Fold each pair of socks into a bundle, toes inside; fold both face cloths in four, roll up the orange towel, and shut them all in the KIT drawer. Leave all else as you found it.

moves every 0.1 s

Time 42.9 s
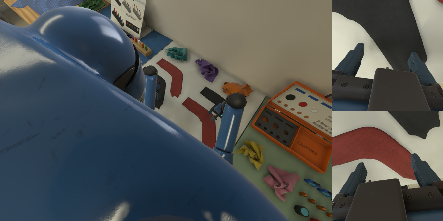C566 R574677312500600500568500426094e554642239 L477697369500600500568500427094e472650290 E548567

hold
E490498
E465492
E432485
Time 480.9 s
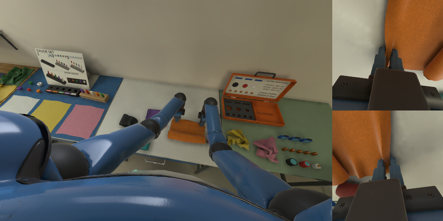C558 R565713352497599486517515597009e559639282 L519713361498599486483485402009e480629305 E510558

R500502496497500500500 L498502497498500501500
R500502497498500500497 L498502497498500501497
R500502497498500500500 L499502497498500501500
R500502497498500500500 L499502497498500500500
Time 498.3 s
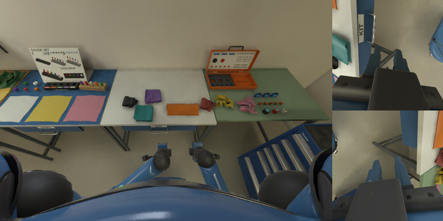C556 R541690310500587550500450587030e566642205 L494690309500587550501550413029e430650233 E500556

Re500516501 Le503516502
Re499518502 Le503518502
Re499520502 Le504520503
Re499521503 Le505521503
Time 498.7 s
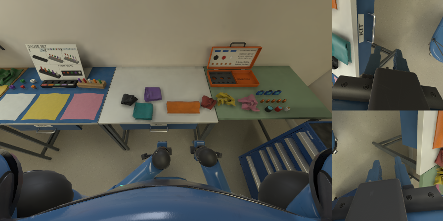C556 R541682310500587550500450587030e565642205 L494682309500587550501550413029e431650234 E500556

Re499522504 Le505521504
Re499522505 Le506520504
Re499520505 Le506519504
R500500500e499518505 Le505517504
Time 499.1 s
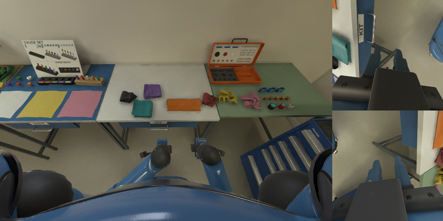C556 R541674310500587550500450587030e565643207 L494674309500587550501550413029e433651235 E500556

Re499516504 Le505514504
R500501500e499512504 L500501500e504511503
Re499508503 Le502507502
hold
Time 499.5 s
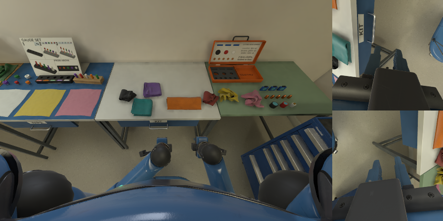C556 R541670310500587550500450587030e564645209 L494670309500587550501550413029e435652237 E500556

hold
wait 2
R500500500 L499502501
R500499501 L497504503501500500500
R500498503 L493508506503500500500
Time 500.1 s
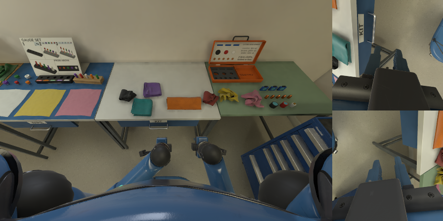C556 R541670310500587550500450587030e564645209 L494671309500586551501551414029e434652236 E500556

R501498505500500500503 L490512509504500500500
R501497506499500500500 L488516513505500500500
R502497508499500500504 L486519515505500500500
R502497511 L486520516506500500500
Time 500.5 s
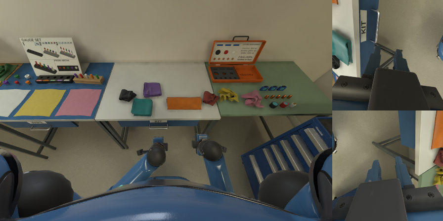C556 R542669313500587549500451587034e562647212 L489678315500583556501556417029e430651231 E500556

R502497512 L486520516507500500500
R503496513499500500500 L486519517507500500500
R503497514499500500503 L487519517507500500503
R503497515 L489519516507500500500
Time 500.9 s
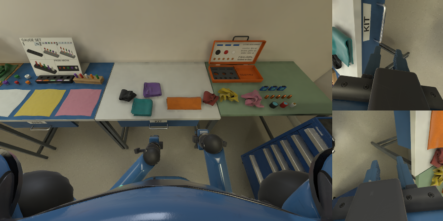C556 R543668319500588548500452588037e558649219 L482687322500577564501564423029e429649226 E500556

R504498516 L490518516506500500500
R504498517 L492518517507500500500
R504498518499500500503 L494517517507500500500
R504498519 L495517516507500500500
